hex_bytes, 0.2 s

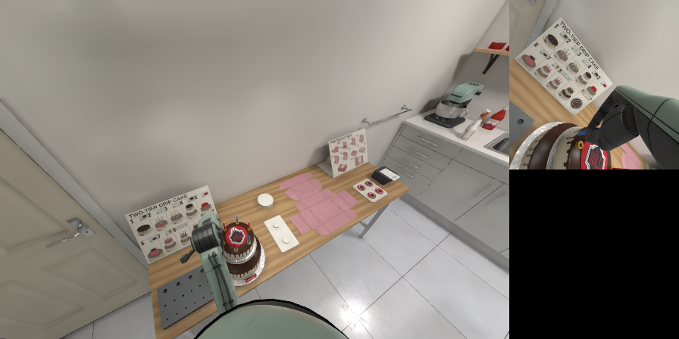R -167 732 389, 22 97 12, -48 0 88, 0, tips 19 44 149, 22 66 151, 8 53 81, -13 50 72. Base. Head 13 42. Camera 1816, 0 67 74, 100 0 0

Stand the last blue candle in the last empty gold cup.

7878187E7800800800FFF800800800800800800800800800800800800800800800800800
